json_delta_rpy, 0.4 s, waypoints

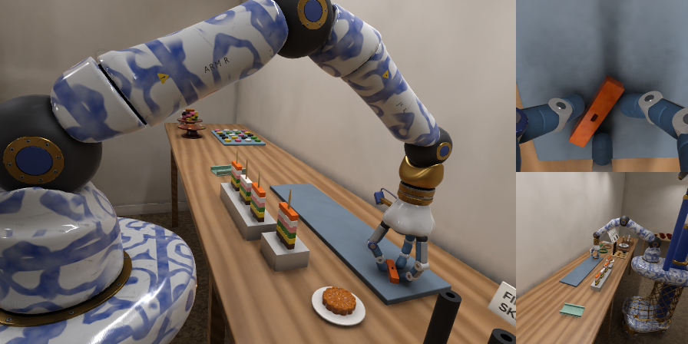R 630 12 30, -1 0 -100, 84 -54 -1, 33, tips 0 -25 146, 22 12 146, -21 12 147. Base. Camera 167 -382 383, 34 89 -31, 94 -33 7

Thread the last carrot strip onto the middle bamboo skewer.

{"arm": {"position": {"x": -0.2, "y": 0.0, "z": -0.2}, "grip": 0.17, "thumb": {"thumb_x": 0.0, "thumb_y": 4.0, "thumb_z": 0.0}, "index": {"index_x": -4.0, "index_y": -2.0, "index_z": 0.0}, "middle": {"middle_x": 4.0, "middle_y": -3.0, "middle_z": 0.0}}}
